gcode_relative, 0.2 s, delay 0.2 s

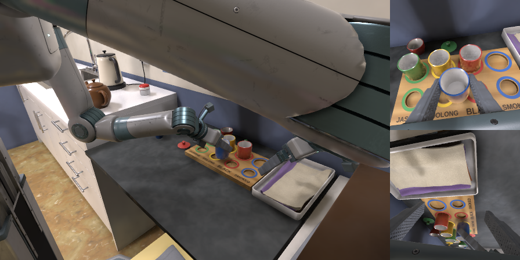R 650 -182 913, 0 60 -80, -100 0 0, 128. L 593 64 865, 69 25 -68, 33 -94 -1, 57. Base. Camera 187 -599 1331, 36 82 -45, 91 -42 -4

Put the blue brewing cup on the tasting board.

T2 G91 G1 X24.9 Y-31.3 Z-1.8 A0.3 B0.1 C-0.9 S53.3
